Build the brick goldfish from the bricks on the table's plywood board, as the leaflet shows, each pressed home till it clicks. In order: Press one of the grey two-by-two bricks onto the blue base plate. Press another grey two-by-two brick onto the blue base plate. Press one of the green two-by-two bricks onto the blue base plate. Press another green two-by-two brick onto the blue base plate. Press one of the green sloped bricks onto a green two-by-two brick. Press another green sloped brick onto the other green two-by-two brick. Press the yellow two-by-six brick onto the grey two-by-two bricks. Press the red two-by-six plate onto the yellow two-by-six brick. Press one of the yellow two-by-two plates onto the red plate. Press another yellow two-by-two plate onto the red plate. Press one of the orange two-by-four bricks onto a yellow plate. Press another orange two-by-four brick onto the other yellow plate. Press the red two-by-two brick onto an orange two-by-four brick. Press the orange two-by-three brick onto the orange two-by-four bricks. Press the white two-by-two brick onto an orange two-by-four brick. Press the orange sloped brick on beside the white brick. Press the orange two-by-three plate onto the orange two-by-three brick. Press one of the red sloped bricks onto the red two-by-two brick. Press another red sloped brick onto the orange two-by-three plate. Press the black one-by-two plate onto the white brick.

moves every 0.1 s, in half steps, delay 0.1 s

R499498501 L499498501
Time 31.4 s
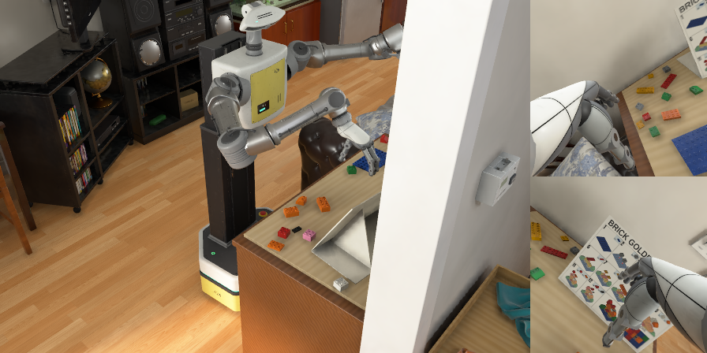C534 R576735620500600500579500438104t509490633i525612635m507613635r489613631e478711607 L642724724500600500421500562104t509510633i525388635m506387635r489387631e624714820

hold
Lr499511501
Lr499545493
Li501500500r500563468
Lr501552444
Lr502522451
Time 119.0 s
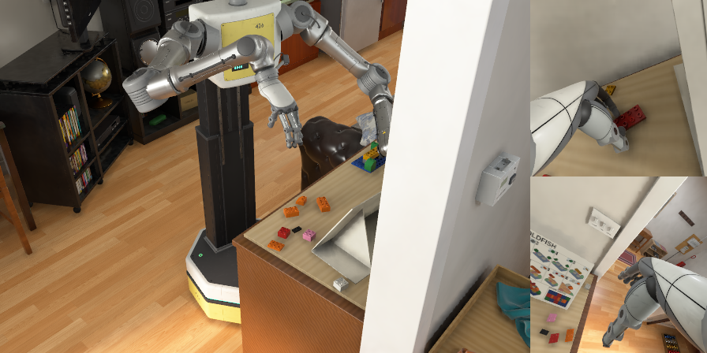C534 R514680575500600500554500416104t509490633i525612635m507613635r489613631e417655596 L648788648500600500405500530009t517468622i518431624m507453580r489457572e605715741

Lt500498499i500503499
Lt501495498i501505497m500500498r500500498
Lt501491497i502509496m500500496r500500497
Lt501494498i501506498r500500497
Lt500496499i500503499m500500497r500500497
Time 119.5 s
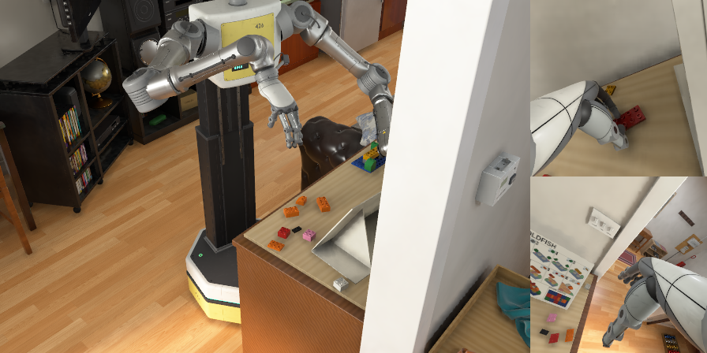C534 R514680575500600500554500416104t509490633i525612635m507613635r489613631e417655596 L648788648500600500405500530005t517465622i519434623m507453578r489457570e605715741

Lm500500497r500500497
Lm500500497r500500497
Lm500499497r500499498
L499496502
L499490502
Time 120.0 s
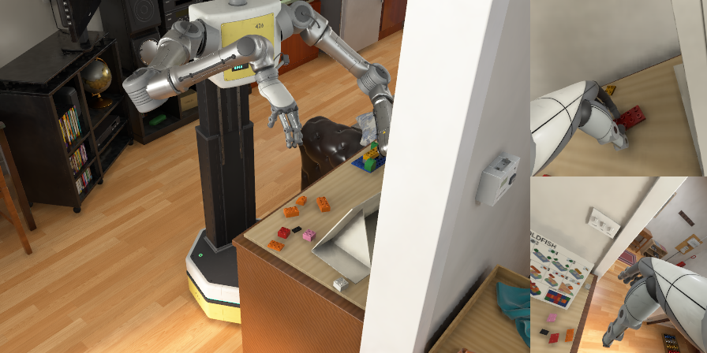C534 R514680575500600500554500416104t509490633i525612635m507613635r489613631e417655596 L648788648500600500405500531006t517465622i518434623m507452572r489456565e605715741

L499484502e508488497
L502474505500508500500
L508462511500516500500
L518450519500522500500t500496499i501504499r500499499
L526438530500528500500t500496499
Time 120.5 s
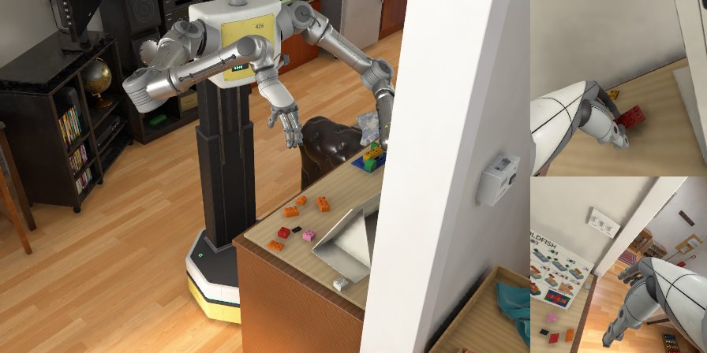C534 R514680575500600500554500416104t509490633i525612635m507613635r489613631e417655596 L650782649500600500408500538006t517465622i518434623m507452572r489456565e608712744

L530424540499536502500t500496499i501505498
L531416547499544502500t500495499i501506498m500500498r500500498
L518414550499550502500t500494498i501506497r500499498e540410571
L501422551499554502500t501493498i501507497m500500497r500499498e533406566
L480436548499558502500t501492498r500499498e523408564
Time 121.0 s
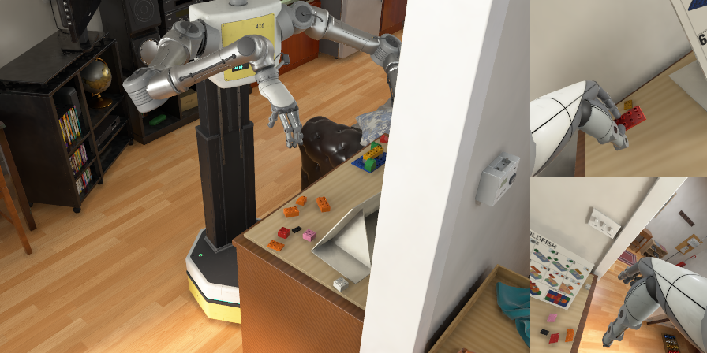C534 R515680575500600500554500416104t509490633i525612635m507613635r489613631e417655596 L656764659501600500426500567006t517465622i519434624m507452570r489455562e619694762

L461450546499562502500t500492498m500499498
L447464544499562502500t500492498
L436476543501560503500t500492497
L426488545501560503500
L421496547501558503500
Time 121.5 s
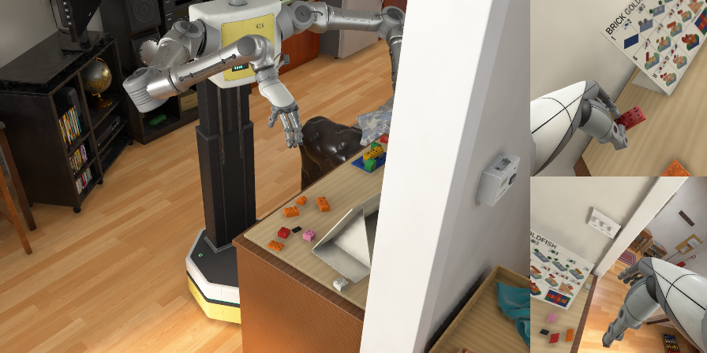C534 R515680575500600500554500416104t509490633i525612635m507613635r489613631e417655596 L644751672501600500478500598006t517465623i518434624m507451568r489454560e622672777

L418506552501556503500
L418512559501556503500
L418520568501554503500
L422526574501552503500
L427534581501548503500
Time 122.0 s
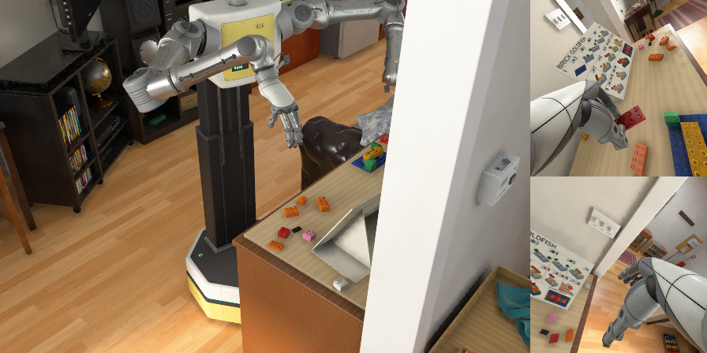C534 R515680575500600500554500416104t509490633i525612635m507613635r489613631e417655596 L623755688501600499530500595006t517465622i518434624m507451568r489454560e621658785

L434538584501546503500
L446544578501542503500
L458550566503536504500
L472550540503526504500
L487544518502518501500
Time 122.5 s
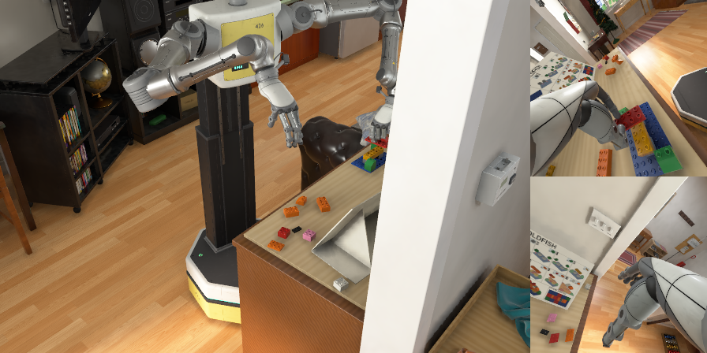C534 R515680575500600500554500416104t509490633i525612635m507613635r489613631e417655596 L609765706500600499561501579006t517465622i518434624m507451568r489454560e619658791

L494532508502510501500
L496520503t500495498i501505498
L496510500t500497499i501503499m500501501r500500501
Lt500497499m500501503r500501502
Lt500497499
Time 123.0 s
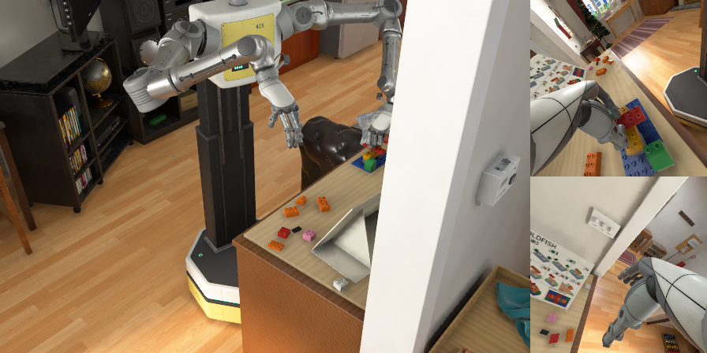C534 R515680575500600500554500416104t509490633i525612635m507613635r489613631e417655596 L608774708499600500568501574006t517465622i519434624m507452568r489454561e619664789

L497498501t500497499m500500503r500501502
hold
hold
L496504503497498496500
L496508503495498496500
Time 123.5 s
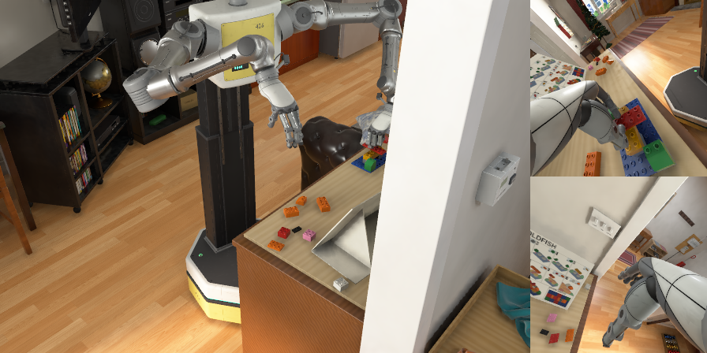C534 R515680575500600500554500416104t509490633i525612635m507613635r489613631e417655596 L608774709499600500568501574006t517465622i519434624m507452572r489455563e619665789

L496506503
L496504500
L497506501498500499500
L497506501
L497506501
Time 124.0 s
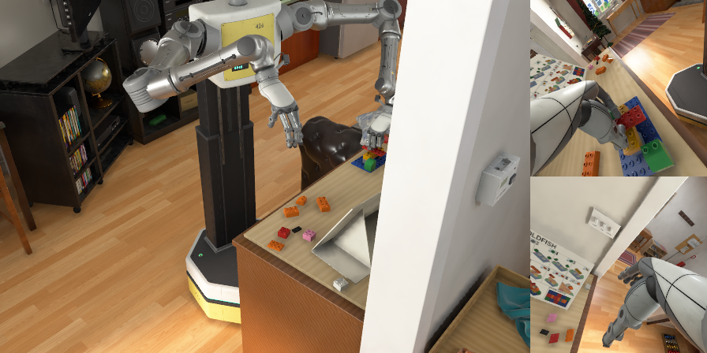C534 R515680575500600500554500416104t509490633i525612635m507613635r489613631e417655596 L608776709501600497567501574006t517465622i519434624m507452572r489455563e619666790

L497508501t500496498i500504498
L497512501t500495498i500505498m500500499
L497516501t500494498m500500498r500499499
L500518500t501493499i501505499m500500497r500499498e503512488
L499522502t501491499i501506499r500499498
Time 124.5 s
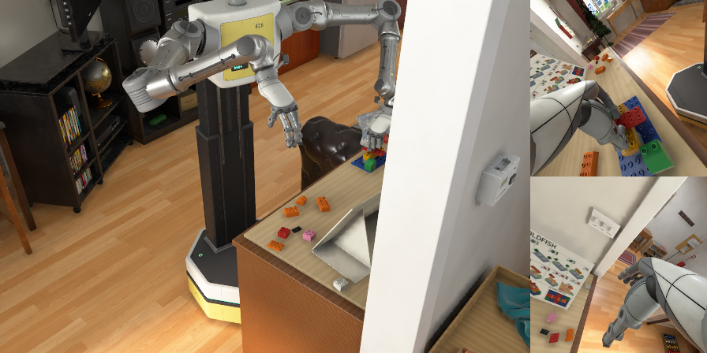C534 R514680575500600500554500416104t509490633i525612635m507613635r489613631e418655596 L607777708501600497567501574007t517466621i519435622m507452570r489454563e619667790

L499520502t501491499i501506499
Lt501491499m500499499r500500499
Lt501491499
hold
L499518502
L499508502
L497500501t501493499i501505499
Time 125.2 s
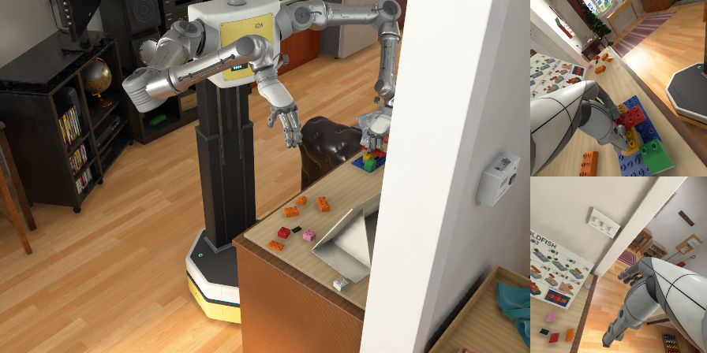C534 R514680575500600500554500416104t509490633i525612635m507613635r489613631e418656595 L607778708501600498567501574007t517466621i519435622m507451568r489454561e620667789

L497498501t500498499i500502499
L497498501t500500499i500501499
L497496501
L495492502t500501500i500500499
L495486502i500499500
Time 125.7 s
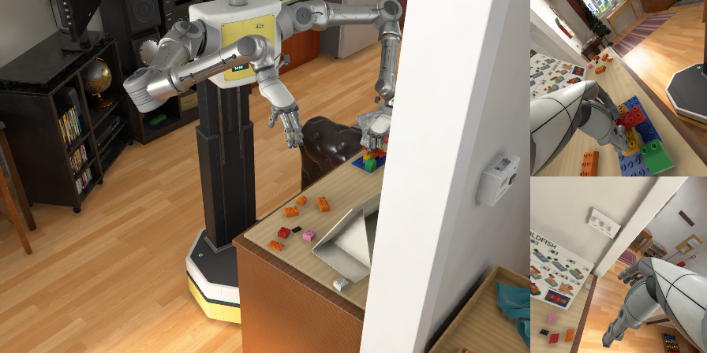C534 R515680575500600500554500416104t509490633i525612635m507613635r489613631e417655596 L607777708501600497567501574008t517467621i519435622m507451568r489454561e619666789

L497478501t500501500
L498464499501496498500t499505500i499493501m500501503r500501503
L502448496500494500500t499508501i499490501m500501506r500501506
L509434486500488500500t499506501m500500506r500502507
L519422474500480500500m500500506r500501506
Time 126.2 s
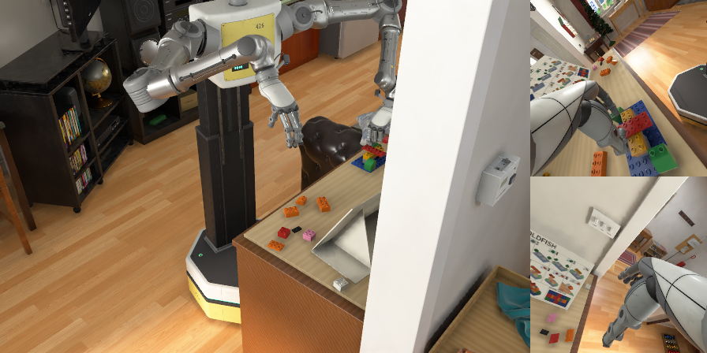C534 R515680575500600500554500416104t509490633i525612635m507613635r489613631e417655596 L608768708501600498564501577017t516473622i518426623m507452573r489455565e619660791

L535416457500472500500t500501500m500501505r500501504
L550418444500464500500m500501505r500501503
L565428436500460500500i499499500
L578440437500456500500r500500501
L588458444499450502500e510502474
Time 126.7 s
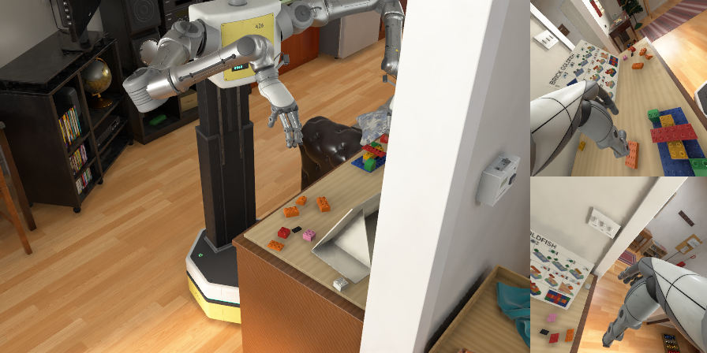C534 R515680575500600500554500416104t509490633i525612635m507613635r489613631e417655596 L622747694502600499538500593020t516475622i517424623m507453580r489457571e619650791

L596476454500446500500
L598496469500446500500
L599514482498444499500
L595528496499442497500
L590540511499440497500
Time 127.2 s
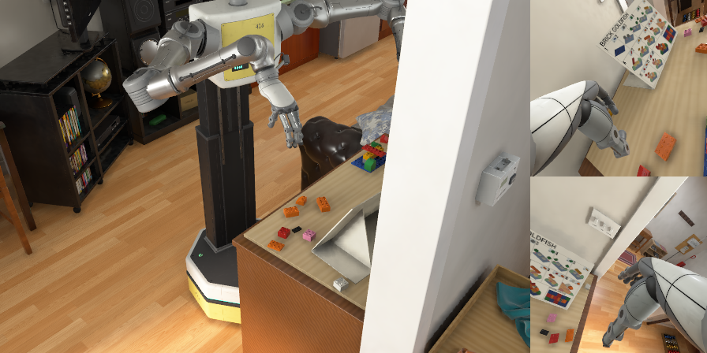C534 R515680575500600500554500416104t509490633i525612635m507613635r489613631e417655596 L646744684500600500493500600020t516475622i517423623m507453580r489457571e621654785

L576552531499440497500
L560560550499442497500
L539566573499446497500
L516570589501450498500
L496566593501456498500
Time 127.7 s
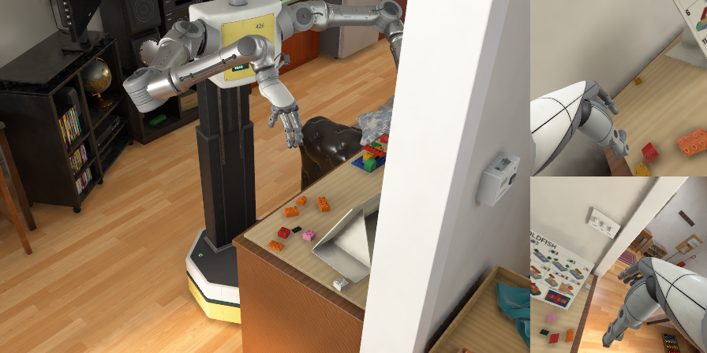C534 R515680575500600500554500416104t509490633i525612635m507613635r489613631e417655596 L665760696499600500438499579020t516475622i517423623m507453580r489457571e619668788

L485564588501462498500
L483558565501474498500
L486550540501486498500
L492536518501494498500
L495526506
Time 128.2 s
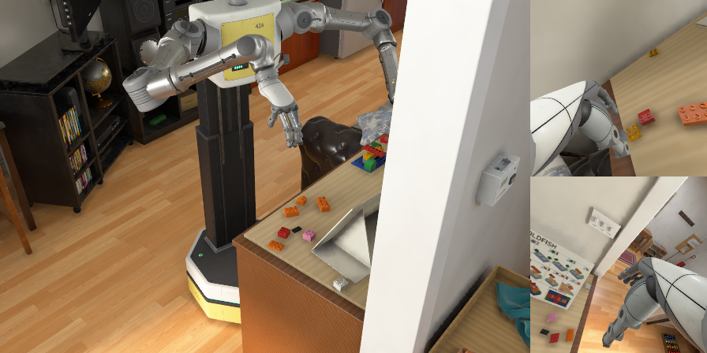C534 R515680575500600500554500416104t509490633i525612635m507613635r489613631e417655596 L663775713500600500421500561020t516475622i517423623m507453580r489457571e613680799

L497514501
hold
L497498501
hold
hold
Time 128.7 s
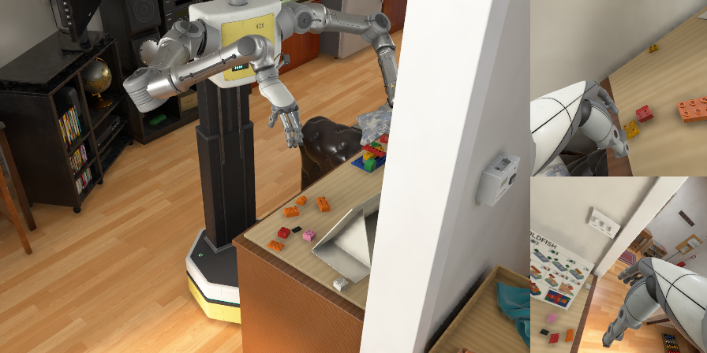C534 R515680575500600500554500416104t509490633i525612635m507613635r489613631e417655596 L663778713500600500420500561020t516475622i517423623m507453580r489457571e612683799

hold
L496508503
L496520503
L496530503
L497534501
L497530501
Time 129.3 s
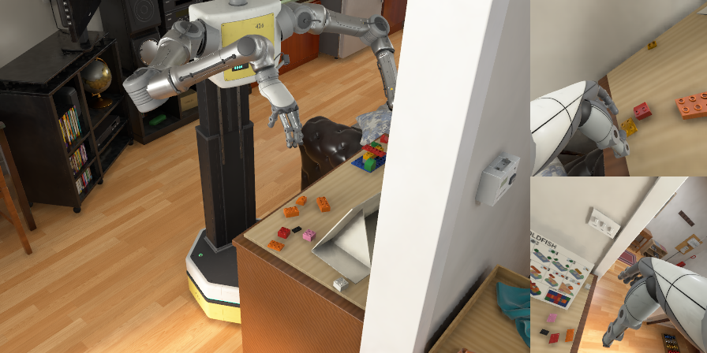C534 R515680575500600500554500416104t509490633i525612635m507613635r489613631e417655596 L663782713500600500420500561020t516475622i517423623m507453580r489457571e611687799

L497522501
L497512501
L497506501
hold
hold
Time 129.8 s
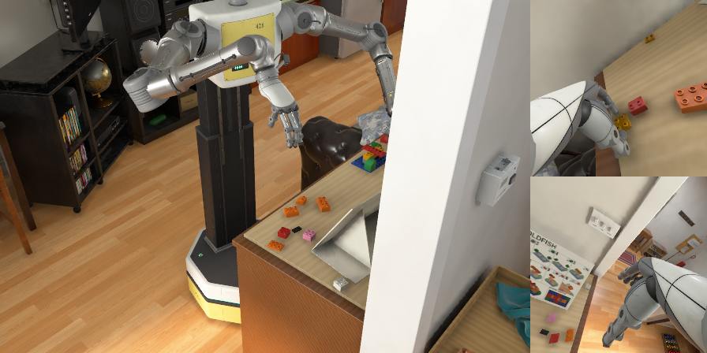C534 R515680575500600500554500416104t509490633i525612635m507613635r489613631e417655596 L663788713500600500420500561020t516475622i517423623m507453580r489457571e609692798

Lt500499500i500501500
Lt501495500i501504500
hold
Lt501495500i501504500
Lt501496500i500504500
Lt501496500i500504500
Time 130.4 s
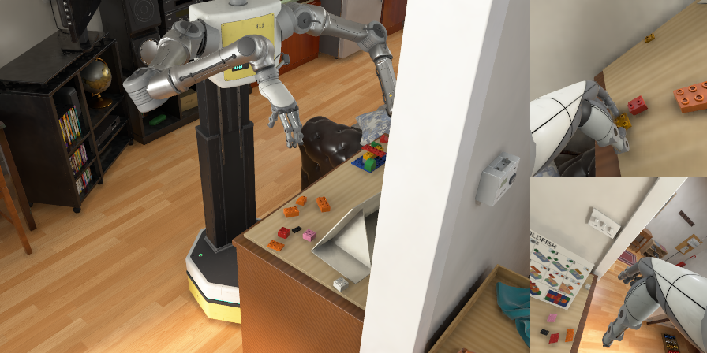C534 R515680575500600500554500416104t509490633i525612635m507613635r489613631e417655596 L663788713500600500420500561013t516469622i518428623m507453580r489457571e609693798

Lt501496500i500504500
Lt500496501i500504501
Lt500496501i500504501
Lt501495500i501505500
Lt500497499i500502499
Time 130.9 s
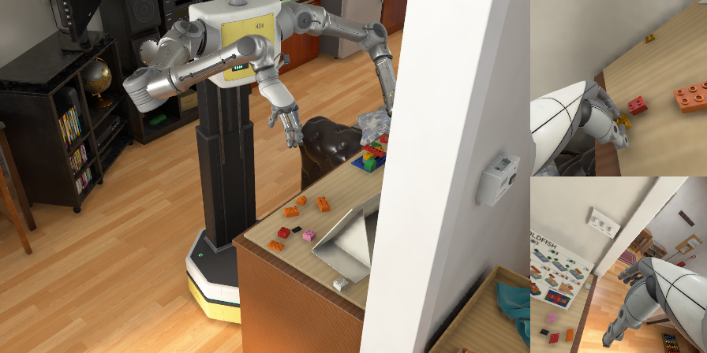C534 R515680575500600500554500416104t509490633i525612635m507613635r489613631e417655596 L663788713500600500420500561005t517464623i518433624m507453580r489457571e609693798

Lt501495497i501505497m500500497r500500497
hold
Lt500497498i500503498m500500496r500500497
Lm500500497r500500497
Lm500500497r500500497
Lm500500497r500499497
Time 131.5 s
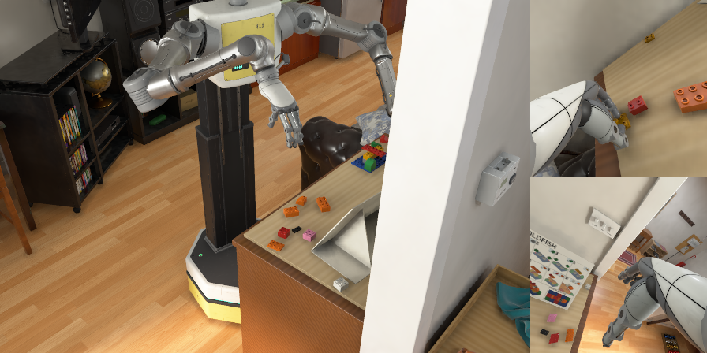C534 R515680575500600500554500416104t509490633i525612635m507613635r489613631e417655596 L663788713500600500420500561005t517464622i518433623m507453575r489456567e609693798

L497496501
L497490501
L497482501
L496466500
L490452502
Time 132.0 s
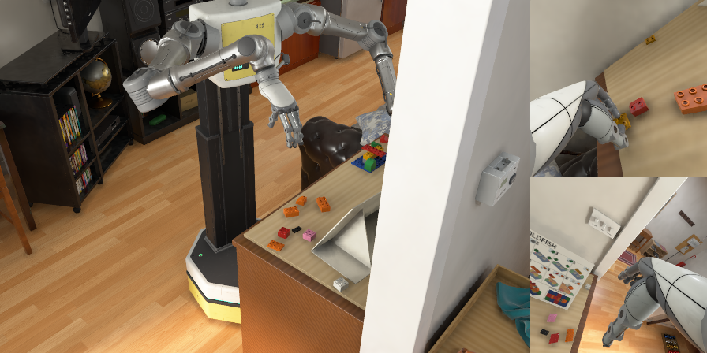C534 R515680575500600500554500416104t509490633i525612635m507613635r489613631e417655596 L663786713500600500420500561005t517464622i518433623m507453573r489455565e610691798

L475442502
L457438502499502502500e507444519
L428440504499506502500e502444525
L403450505500506500500t500496499m500500499r500499499e495454529
L387456505500508500500t500495498i501505498m500499498r500499498e490464531
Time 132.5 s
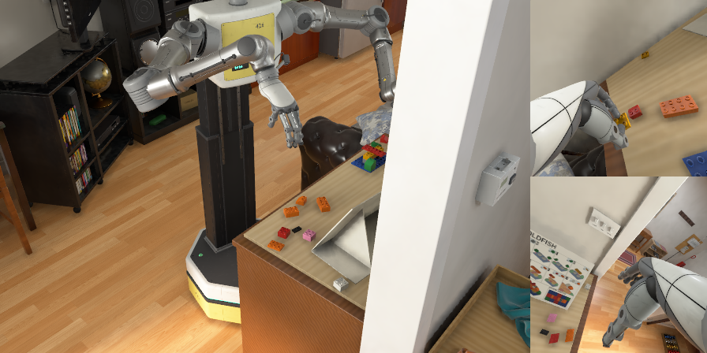C534 R515680575500600500554500416104t509490633i525612635m507613635r489613631e417655596 L651771714500600500422500562005t517464622i518433623m507453573r489455564e611678804

L381460504499508502500t500494498i501506498m500499497r500499498e489470528
L379464503499508502500t500493498r500499498
L381474504499508502500t500492498i501507497m500500498r500499498
L401498505499506502500t500492498m500500498
L426526503499504502500t500493498
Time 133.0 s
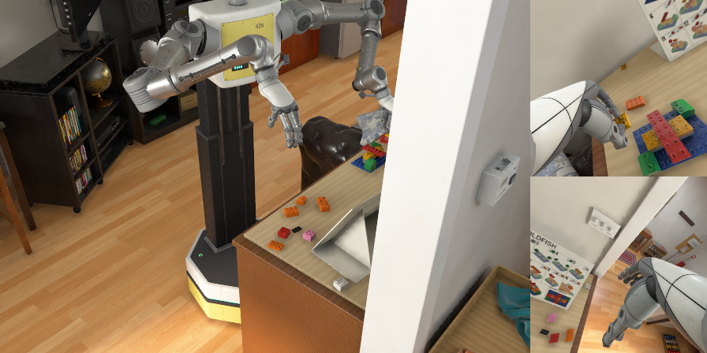C534 R515680575500600500554500416104t509490633i525612635m507613635r489613631e417655596 L621762715501600499426501568005t517464622i518433624m507452569r489454561e607672812

L457542502t500493497
L483546503t500494498i501506498
L496534500t500496499i501504499
L497520501t500497499i501503499m500500502r500501501
L497510501t500497499m500500503r500501502
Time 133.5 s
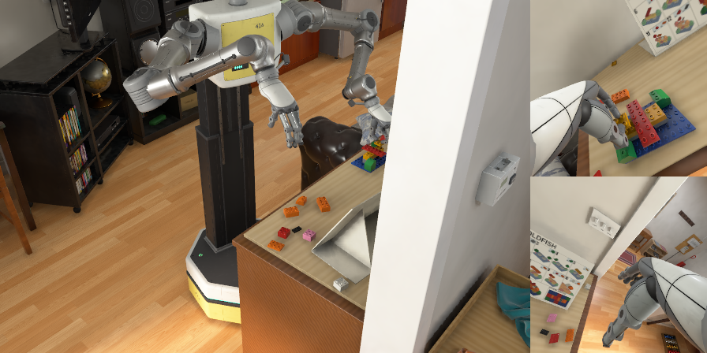C534 R515680575500600500554500416104t509490633i525612635m507613635r489613631e418655596 L613772715500600498427501568005t517464622i518433624m507452568r489453561e603684813

Lt500497499
Lt500497499m500501502r500501502
hold
hold
L496506503501500498500
L496512505500498496500e497514496
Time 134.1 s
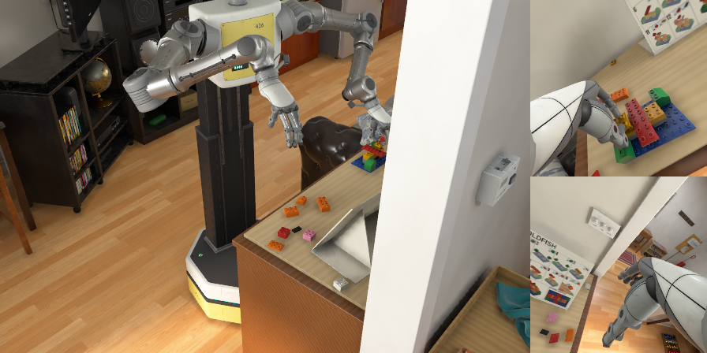C534 R515680575500600500554500416104t509490633i525612635m507613635r489613631e418655596 L613773715500600498427501568005t517464622i519433624m507453571r489455564e602686813

L496512503e498514495
L497508501e498512495
L496504500e500510496
L495500497e500508496
hold
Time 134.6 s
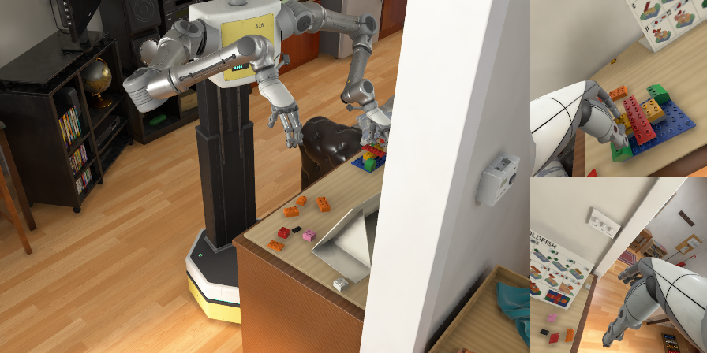C534 R515680575500600500554500416104t509490633i525612635m507613635r489613631e418655596 L613776715502600498427502568005t517464622i519433624m507453572r489455564e602688813

L497500501m500500501
hold
L497502501
L497506501
L497508501
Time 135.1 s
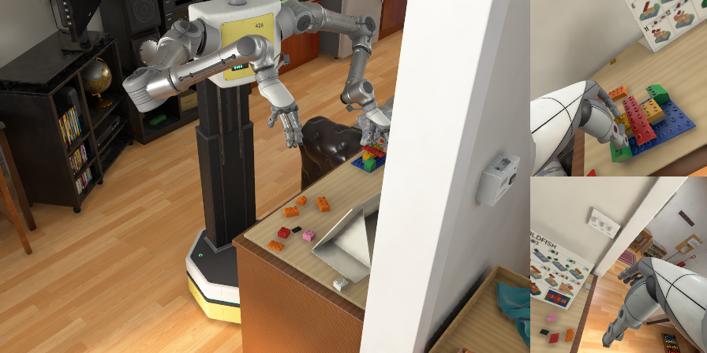C534 R515680575500600500554500416104t509490633i525612635m507613635r489613631e417655596 L612776715502600498427502568005t517464622i519433624m507453572r489455564e601689813

L497512501t500496499i500504499m500499499
L499514502t500495498i500505498m500499498r500499499
L498518504t501494498i501505498m500499497r500499498
L498520504t501493498i501506498m500500497
L496518503t501492499i501507499m500500498r500499498
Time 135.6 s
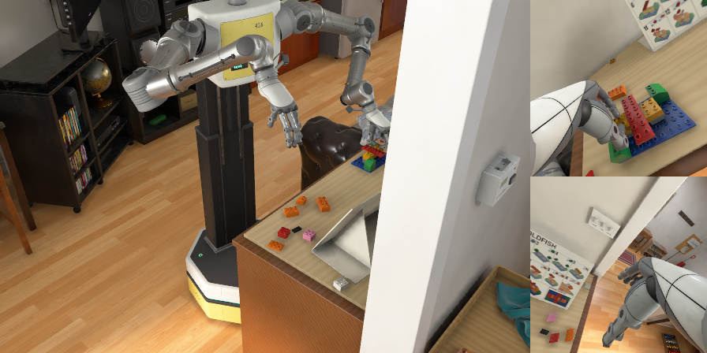C534 R514680575500600500554500416104t509490633i525612635m507613635r489613631e418655596 L613778715502600498427503568006t517465621i519433622m507452570r489454562e601690813

L496518503502500501500t501492499i501507499
Lt501492499
Lt501492499
L496516503
L496508503
L497500501t501494499i501505499
L497498501t500498499i500502499
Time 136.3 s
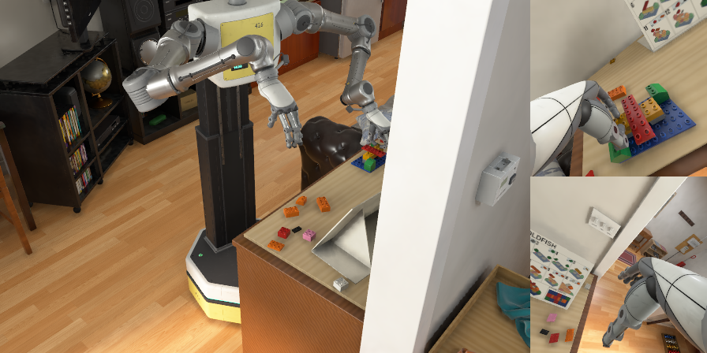C534 R514680575500600500554500416104t509490633i525612635m507613635r489613631e418655595 L613777715502600498427502568006t517464621i518433623m507452568r489453561e601690813

L497498501t500499499i500501499
L497496501t500500499i500500499
L497492501i500499500
L497486501t500501500i500499500
L497482501t500502500i500498500
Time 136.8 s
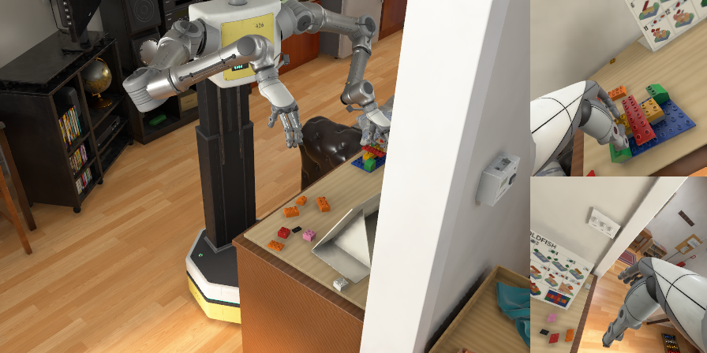C534 R515680575500600500554500416104t509490633i525612635m507613635r489613631e417655596 L613777714502600499427502568006t517465621i518433622m507452568r489453561e601690813

L499472502t499506501i499494501m500501504r500501503
L502462505t499508501i499492501m500501507r500501506
L509460519500498500500t499507501m500501508r500501506
L515466534500494500500m500500506r500501505
L515478529500494500500t500502500m500500504r500502504e506458507
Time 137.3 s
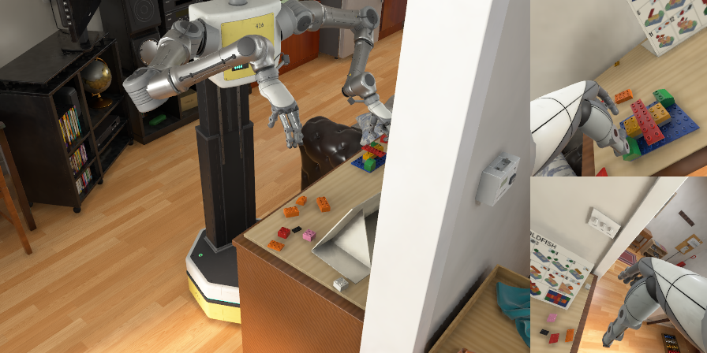C534 R515680575500600500554500416104t509490633i525612635m507613635r489613631e418655596 L614768717502600499426502567018t516473622i517424623m507453576r489455567e603682815

L512490517500496500500m500500503r500501503e506476501
L506498507t500501500r500501502
hold
Lr500500501
L497498501
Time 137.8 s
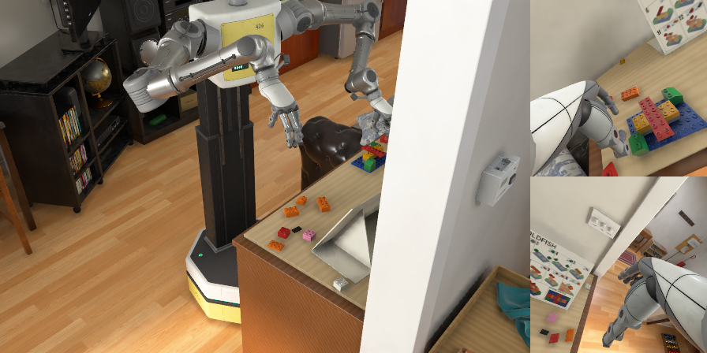C534 R515680575500600500554500416104t509490633i525612635m507613635r489613631e418655596 L617767720501600499424502565020t516475622i517424623m507453580r489457571e603675816

B501500499
B504502490
B511505473
B519508456
B524510445
B527511440
